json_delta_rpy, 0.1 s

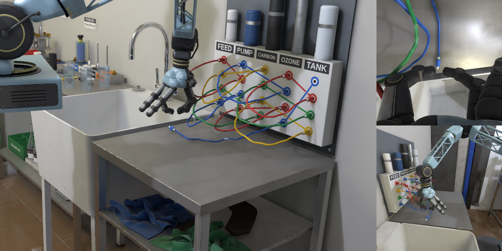R 657 293 924, -7 2 -100, -99 -11 7, 14, tips 0 -20 157, 30 125 157, 0 18 160, -30 125 157. Base. Camera -33 -1335 1436, 40 87 -30, 91 -40 5

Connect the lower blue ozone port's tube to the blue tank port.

{"arm": {"position": {"x": -0.2, "y": -0.4, "z": -13.0}, "rotation": {"roll": 0.7, "pitch": -0.6, "yaw": 0.3}, "grip": 0.10}}
